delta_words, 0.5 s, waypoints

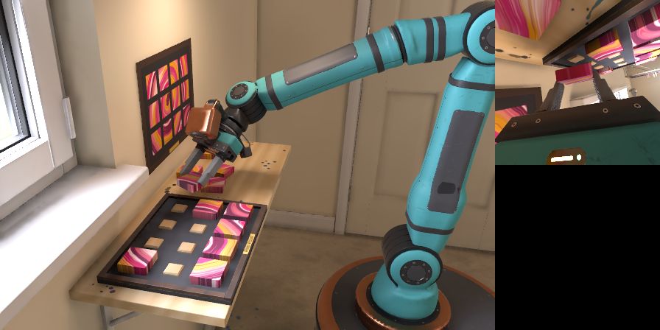R -122 456 916, -54 61 -58, 74 1 -68, 54. Camera 1372, 0 42 91, 100 0 0

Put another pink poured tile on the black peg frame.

R left 28 down 10 near 28 ccw 25 tipright 1 close 10
